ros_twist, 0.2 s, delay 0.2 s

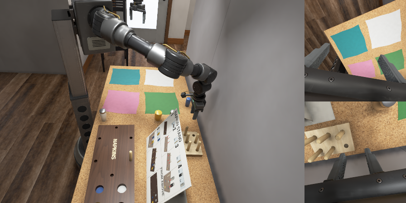R 494 -541 161, -1 0 -100, 32 95 0, 42. L 420 290 447, 0 0 -100, 57 -82 0, 110. Base. Camera -81 -1175 934, 32 69 -65, 92 -37 6

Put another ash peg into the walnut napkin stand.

right_twist: {linear: {x: -0.039, y: -0.170, z: -0.058}, angular: {x: 0.00, y: 0.00, z: 0.00}}
right_gripper: {position: 0.042}
left_twist: {linear: {x: 0.000, y: 0.000, z: 0.000}, angular: {x: 0.00, y: 0.00, z: 0.00}}
left_gripper: {position: 0.110}
cmd_vel: {linear: {x: 0.000, y: 0.000}, angular: {z: 0.00}}
